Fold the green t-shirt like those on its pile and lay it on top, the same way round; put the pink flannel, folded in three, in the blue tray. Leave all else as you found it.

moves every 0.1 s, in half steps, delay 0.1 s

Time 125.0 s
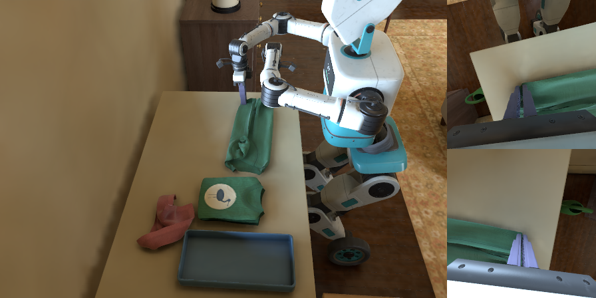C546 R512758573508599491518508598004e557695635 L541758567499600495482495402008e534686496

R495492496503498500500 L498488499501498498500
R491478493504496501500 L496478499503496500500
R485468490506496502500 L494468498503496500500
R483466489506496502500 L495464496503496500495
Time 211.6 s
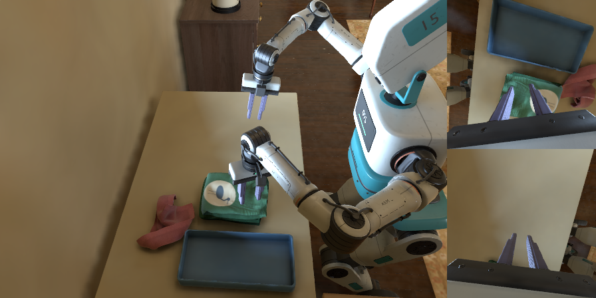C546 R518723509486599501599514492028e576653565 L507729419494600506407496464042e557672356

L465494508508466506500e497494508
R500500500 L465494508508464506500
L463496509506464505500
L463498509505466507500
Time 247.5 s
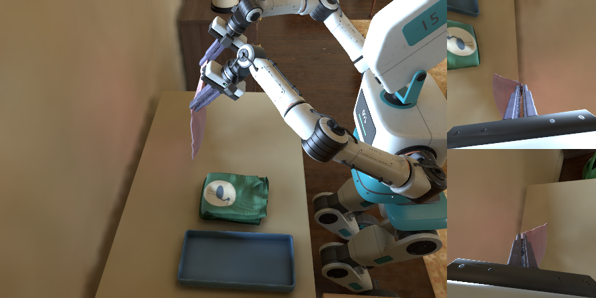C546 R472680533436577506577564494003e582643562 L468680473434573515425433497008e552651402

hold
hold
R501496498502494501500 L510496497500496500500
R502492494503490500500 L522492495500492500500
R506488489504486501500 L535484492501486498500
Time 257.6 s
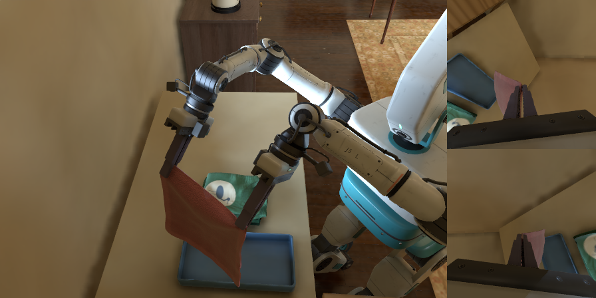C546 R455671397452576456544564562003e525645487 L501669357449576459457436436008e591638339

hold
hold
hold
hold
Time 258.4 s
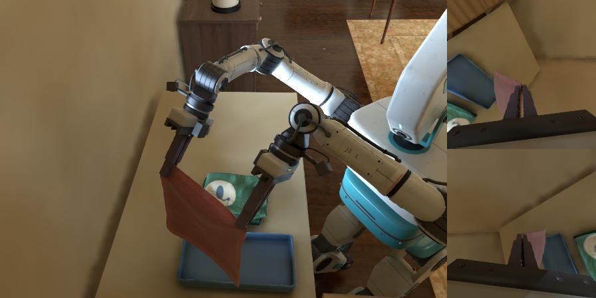C546 R455671397452576456544564562003e525645487 L501669357449576459457436436008e591638339

hold
hold
hold
hold
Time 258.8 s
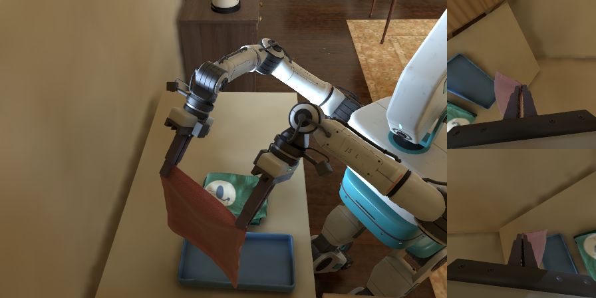C546 R455671397452576456544564562003e525645487 L501669357449576459457436436008e591638339

hold
hold
hold
hold
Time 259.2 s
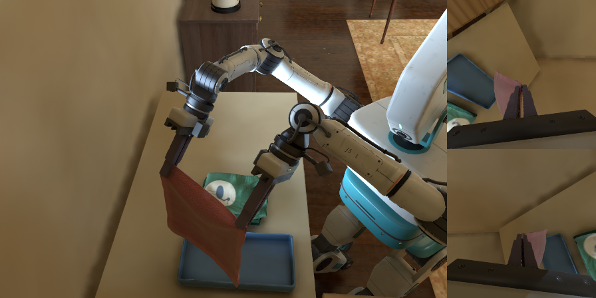C546 R455671397452576456544564562003e525645487 L501669357449576459457436436008e591638339

hold
R501502493503496500500 L509500502501494498500
R502504484504490501500 L519502505504490498500
R506508477507484501500 L527506508505484497500
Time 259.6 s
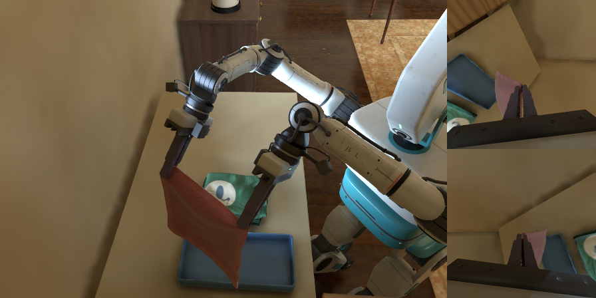C546 R455672395453576456543564564003e525645486 L502669357451576458458437435008e591638340

R508510471510480500500 L534510509507478495500
R511510467512478502500 L536512513508476496500
R511512467512478502500 L537512511508476496500
R513514467512478502500 L537514511508476493500
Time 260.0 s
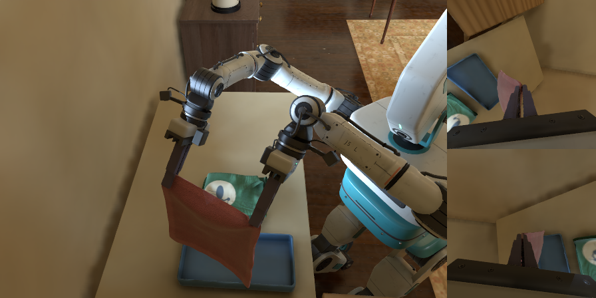C546 R457674389459579455532559575003e523646480 L509671359460580455468442425008e591637342

R515516468512476502500 L536516513508478493500e505490517
R515518468514478501500 L534518515509478495500e513482516
R515518468514478501500 L536518513511478496500e513482513
R518520468514480501500 L533520513514478496500e512486507
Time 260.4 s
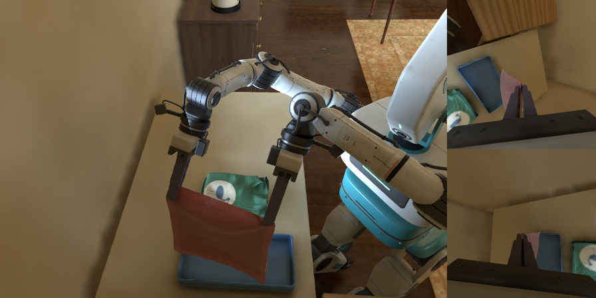C546 R460677382466584457518551584003e522647471 L517675363471584454479448417008e592635345

R519524469514480501500 L532522515514478496500e508492499
R522524469516480500500 L532524515515480497500e503498492
R524524470514482498500 L532526515515482497500e507496491
R520522475511486499500 L524522511512484497500e511494496
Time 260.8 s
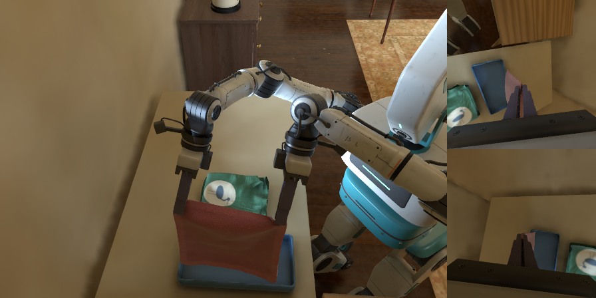C546 R464683375472588462504541591003e522648462 L524680366480590460492458410008e594633345

R514514483509490502500 L518514509508488496500e508494499
R509508492504494501500 L511508506504494498500e503496500
Le503498500
hold
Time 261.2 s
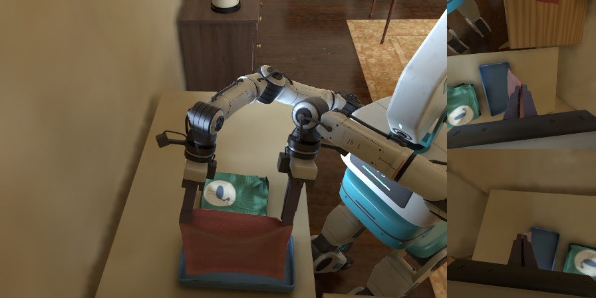C546 R467685372475590464498536593003e522649456 L528683367484592463498463407008e596632344

hold
hold
hold
hold
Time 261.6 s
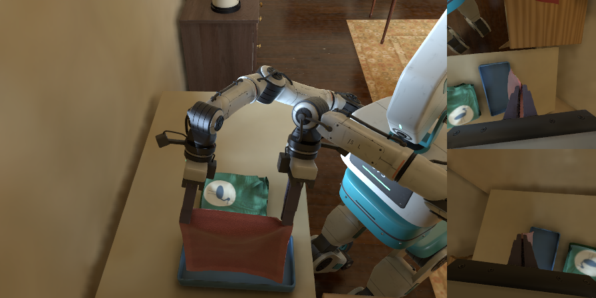C546 R467685372475590464498536593003e522649456 L528683367484592464498463407008e596632344

hold
hold
hold
hold
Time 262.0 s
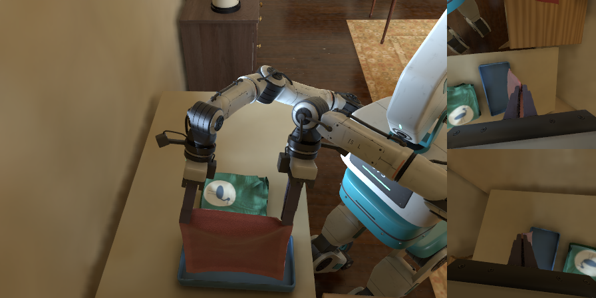C546 R467685372475590464498536593003e522649456 L528683367484592463498463407008e596632344

hold
hold
hold
hold
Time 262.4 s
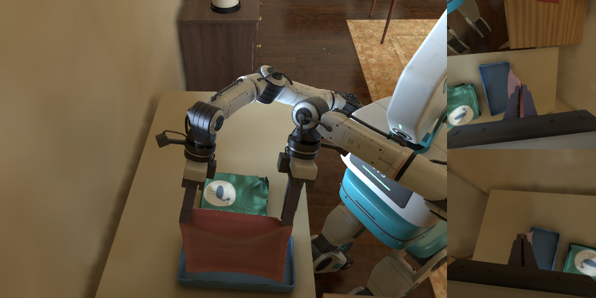C546 R467685372475590464498536593003e522649456 L528683367484592463498463407008e596632344

hold
hold
R500508500 L500508500
R503518500 L503518500
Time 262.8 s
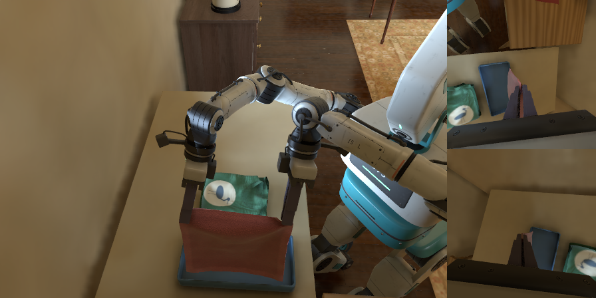C546 R467686372475590464498536593003e522649457 L528683367484592463498463407008e595632344

R503528500 L503528500
R504532501 L504532501
R502534501e494504513 L504534501
R502534504 L503534502
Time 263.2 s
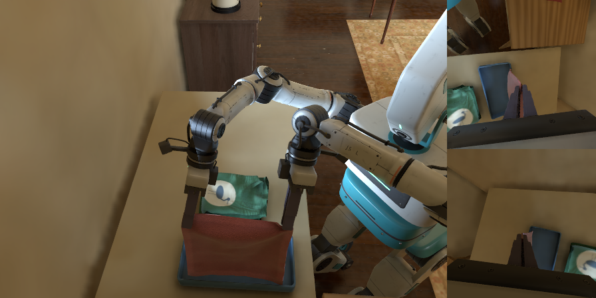C546 R468693372475590464498536593003e521651460 L529690367484592463498463407008e595633342

R504530508 L501532508
R502530514 L500530516
R501530521 L501528521
R501530524 L501528524
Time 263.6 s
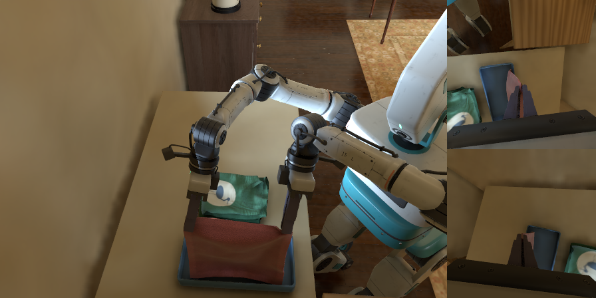C546 R468699374475590464498536593003e519652463 L529696370484592463498463407008e593635342

R503528522503500500500 L503528522503500500500e493502509
R501528521506500499500 L503528522506500499500
R501528521 L501528521
R503528522503500500500 L501528521504500498500
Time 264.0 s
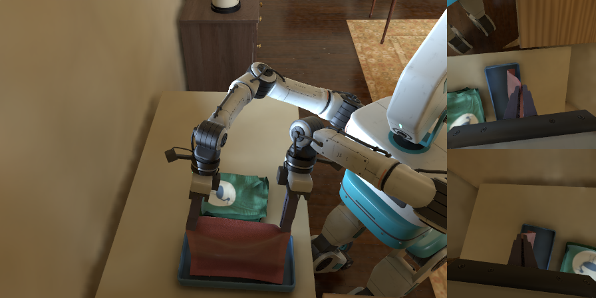C546 R469706380475591466498534594003e517654470 L529703375484593466498465406008e591636344

R503526522506502499500 L503528522506502499500
R503526522508502499500e502498507 L503528522507502501500
R503528522508502499500 L502528520507502501500
R501526521508502499500 L501526521508500499500
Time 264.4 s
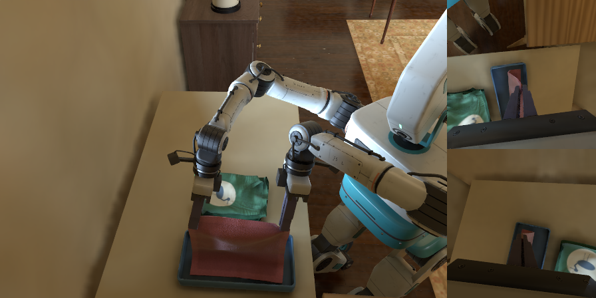C546 R469711384475592470500531595003e517655472 L530709380484594469497469405008e589638344

R501522518 L501520518507500498500
R500516513506500499500 L502514514506502499500
R501508508 L502508507
hold
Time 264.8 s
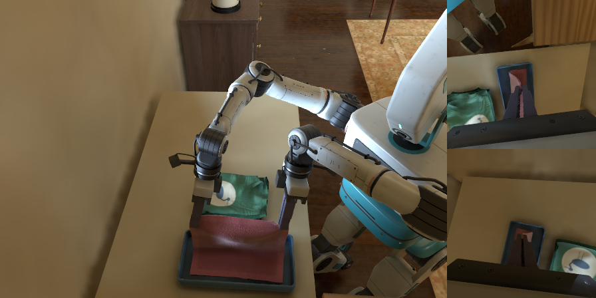C546 R469715388475593474501527596003e517656474 L530713383485595474496473404008e588640343

hold
hold
hold
hold
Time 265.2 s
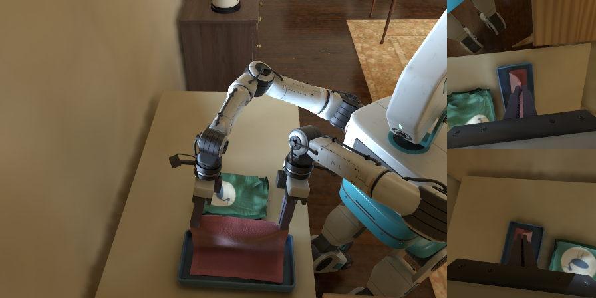C546 R469716388475593474501526596003e517656474 L530713383485595474496473404008e588640343

hold
hold
hold
hold
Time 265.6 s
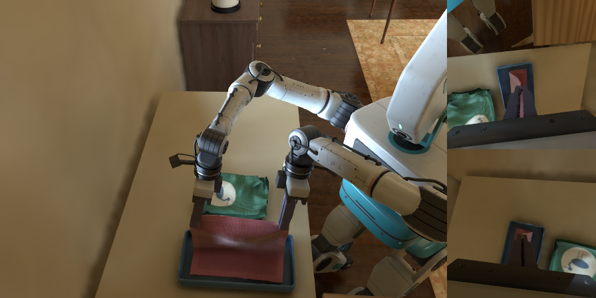C546 R469715388475593474501527596003e517656473 L530713383485595474496473404008e588640343

hold
hold
R499502494502502501500 L498502496503500500500
R498504486506502502500 L499504489506500499500
R498510480512502502500 L498508480508500499500
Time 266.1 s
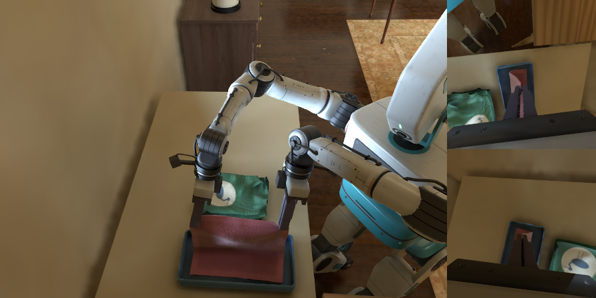C546 R469716387474593475501526597003e517655471 L530713382485596475496474403008e588641341

R497512475512504502500 L497512475511500499500
R497514475512504502500 L497514475511502499500e513510462
R497514475512502502500 L497514478511502499500e512508466
R497516478510502500500 L497516478508500499500
